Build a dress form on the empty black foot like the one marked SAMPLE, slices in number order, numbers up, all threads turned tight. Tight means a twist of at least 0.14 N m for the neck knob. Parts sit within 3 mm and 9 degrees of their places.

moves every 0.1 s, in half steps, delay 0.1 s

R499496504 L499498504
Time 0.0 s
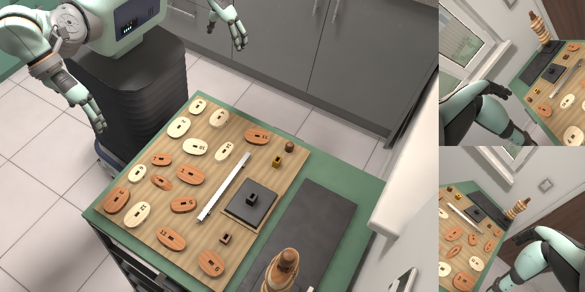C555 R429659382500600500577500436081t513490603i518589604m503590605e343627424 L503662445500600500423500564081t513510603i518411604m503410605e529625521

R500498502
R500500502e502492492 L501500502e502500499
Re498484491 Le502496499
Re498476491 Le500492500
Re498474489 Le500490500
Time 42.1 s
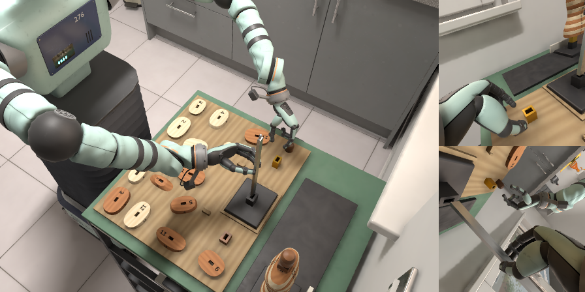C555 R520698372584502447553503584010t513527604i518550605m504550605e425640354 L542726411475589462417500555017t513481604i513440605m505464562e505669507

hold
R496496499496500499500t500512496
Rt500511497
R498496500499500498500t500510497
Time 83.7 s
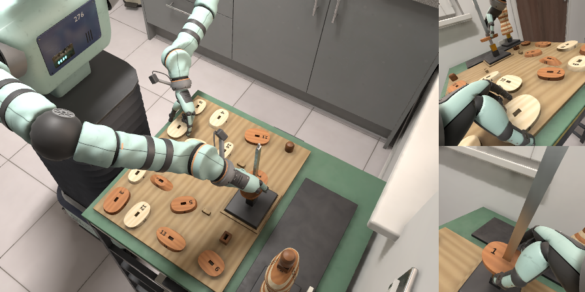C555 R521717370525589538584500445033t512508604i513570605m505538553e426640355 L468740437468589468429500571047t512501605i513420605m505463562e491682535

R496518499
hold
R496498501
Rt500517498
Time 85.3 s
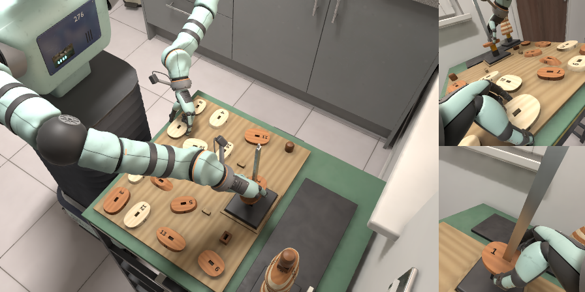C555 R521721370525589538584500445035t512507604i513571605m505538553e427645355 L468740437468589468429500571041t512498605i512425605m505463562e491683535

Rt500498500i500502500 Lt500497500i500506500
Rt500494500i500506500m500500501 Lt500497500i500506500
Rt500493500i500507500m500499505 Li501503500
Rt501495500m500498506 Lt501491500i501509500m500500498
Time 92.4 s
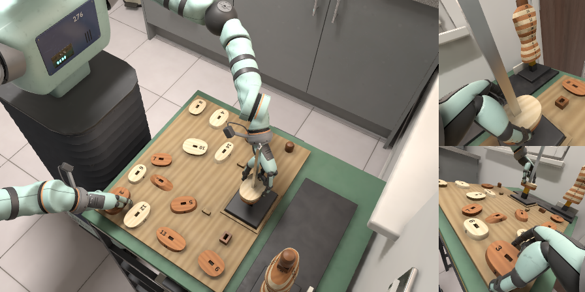C555 R428740373509589545598500480047t513499605i512579606m505537562e352656328 L522718371468589468429500571036t513495605i512431605m505462552e500666473

hold
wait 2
Rt500505500i500496500 Lt500492500i501509499
Lt500501500i500501500
Ri500496500 Li500499500
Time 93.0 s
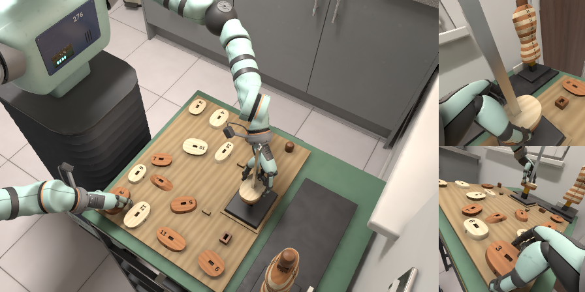C555 R428740373509589545598500480046t513499604i512579606m505537562e352656328 L522718371468589468429500571036t513495605i512431605m505462552e500666472

Rt499505500i500496500 Lt500501500i500498500
Rt499505500i500496500 Lt500501500i500498500
Ri500496500 Lt500502500i500497500
Rt499505500i500495500 Lt500505500i500492500m500501504
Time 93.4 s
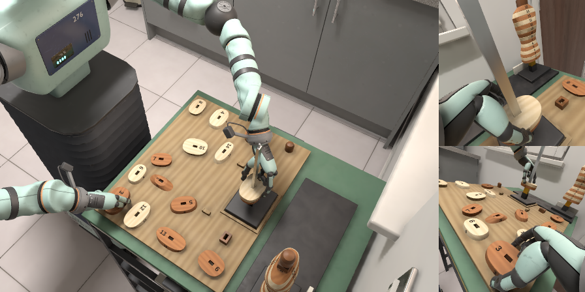C555 R428740373509589545598500480040t513503604i513575605m505537562e352656328 L522718371468589468429500571039t512497605i512429605m505462552e500666472

Li500493500m500502506
Ri500499500 Lt501501500m500501507
Rt500504500i500496500 L499496504m500500505
Rt500510500i501490500m500500498 Lm500500504
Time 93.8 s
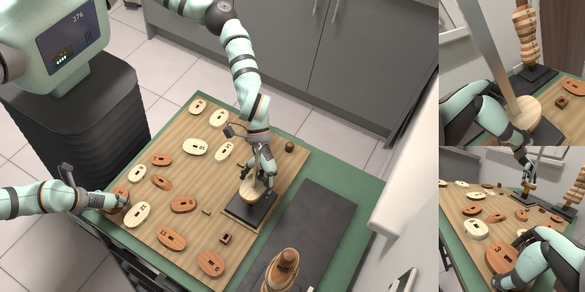C555 R428740373509589545598500480037t513505604i513573605m505537562e352656328 L522718371468589468429500571046t512502605i512422605m505464558e500666472

Rt500517499i501483499m500500497 Lt500499500i501500500m500500503
R501492502 L501494506
R503482503t500518498i501483498m500500497 L505492515
R512468501m500500497 L511488531
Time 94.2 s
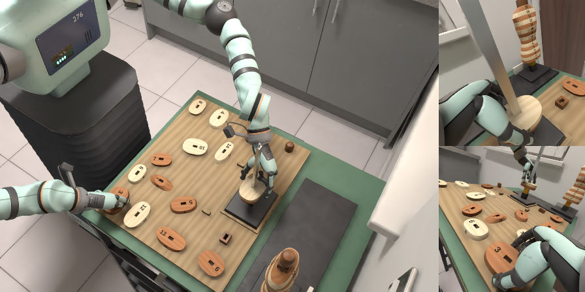C555 R428740373509589545598500480035t513507604i513570606m505537560e352655328 L522718371468589468429500571045t513500605i513421605m505464562e500666473

R530450497500502500500 L515482549e519486541
R549438491500504500500m500500497 L509482566500498502500
R564432488500504500500 L497490582500496502500
R575430487500504500500 L483500590500494500500
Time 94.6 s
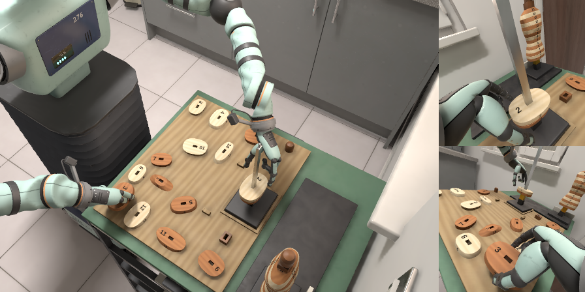C555 R435730372510589545598500479034t512507604i513571606m505537557e357648327 L525715381468589467428500570045t513500605i513421605m505464562e504664483

R577430485500506500500t502517499m500500498 L470510594500494500500
R577430485498506500500 L464516594501494502500
R577430485498506500500 L462520594501492502500
R577430485500506500500e571430521 L461520596502492500500e495504546
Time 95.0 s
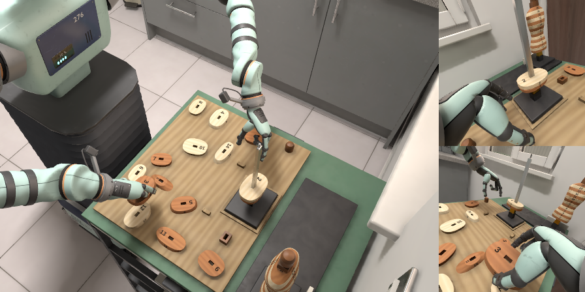C555 R452716368511589544597500475034t513507605i513570605m505537554e369635328 L520717401470589465425500566045t513500605i513421605m505464562e506663504

R577432485500506500500e575424530 L461520596502492500500e484504585
R579430486498506500500e578418543 L461520598500492502500
R577430487498506500500e588406564 L461518596500492502500
R575432487500506500500 L462518592500492500500
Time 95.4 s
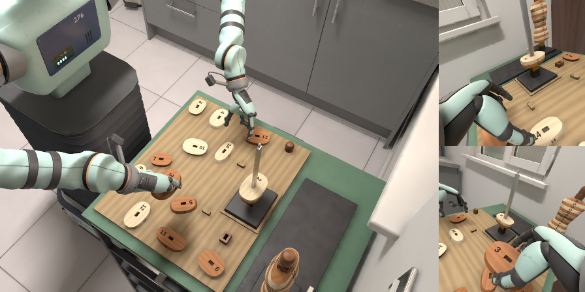C555 R470701365513589544596501471034t513507605i513570605m505537554e385618334 L512722421473589464420500561045t513500605i513421605m505464562e503664524

R572432482499506498500e587414594 L465518586500494500500
R572432482497506497500e558454567 L466518583502494500500
R572434484498506500500e545482545 L467516579502494500500
R572434482500506500500e540494538 L469514571500494502500
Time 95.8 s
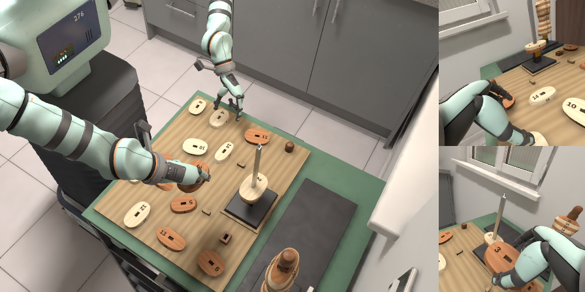C555 R487686361515589543594500467034t513507605i513570605m505537554e402600352 L504726441475589462417500556045t513500605i513421605m505464562e495663541

R573434484500508500500e541500536 L476510552500496502500
R573436488e543506535 L484504531502498500500
R566446497499504498500e542512530 L492500515502498500500
R555460503500504498500e537516525
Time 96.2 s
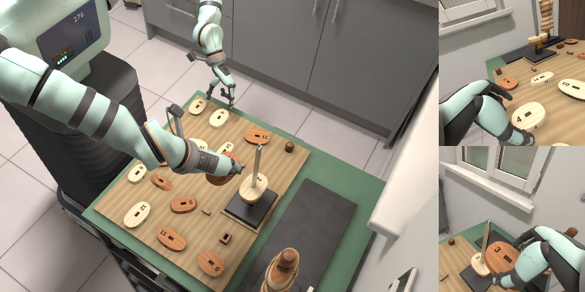C555 R504672358516589542593501463034t513507605i513570605m505537554e411599361 L499729453476589461415500553045t513500605i513421605m505464562e489660550

R534474504e527514517
R518484504e516510510
R505492503e509508504
Re504506499
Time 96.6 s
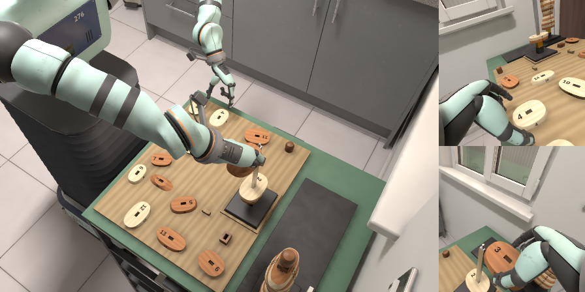C555 R513666359517589542592501462034t513507605i513570605m505537554e417601366 L499729453476589462415499553045t513500605i513421605m505464562e489659550

hold
hold
hold
hold
R495496497 L497498497
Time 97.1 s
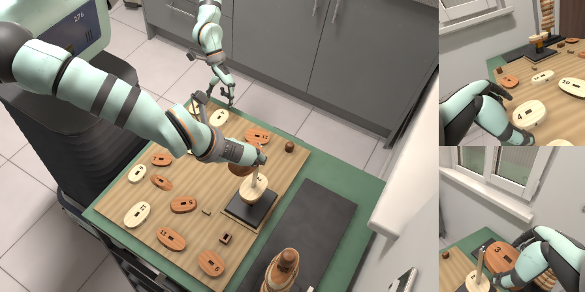C555 R513666359517589542592500462034t513507605i513570605m505537554e417602366 L499729453476589462415499553045t513500605i513421605m505464562e489659550

hold
R495496497
L498498500
hold
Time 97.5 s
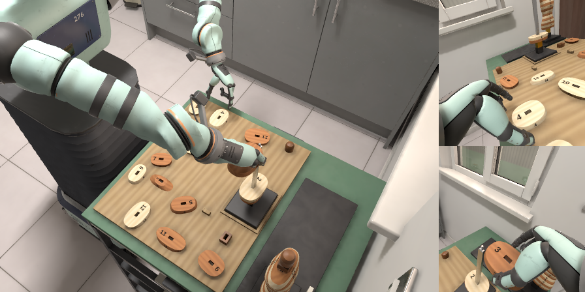C555 R513666358517589542592500462034t513507605i513570605m505537554e417601365 L499729453476589462415499553045t513500605i513421605m505464562e489660550

hold
R499498504 L497502495
R506498512500498500500 L496508489
R513498524500496500500 L499520479
R520498536500492500500 L501530471
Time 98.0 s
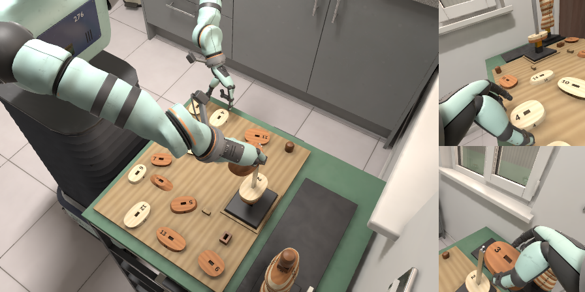C555 R514666359517589542593500462034t513507605i513570605m505537554e418602366 L499731452476589462415499553045t513500605i513421605m505464562e489662549

R525498541500492500500 L500532473
R524498538500494498500 L498528481499500498500
R517502531502496499500 L496520491
R508508520 L497512497
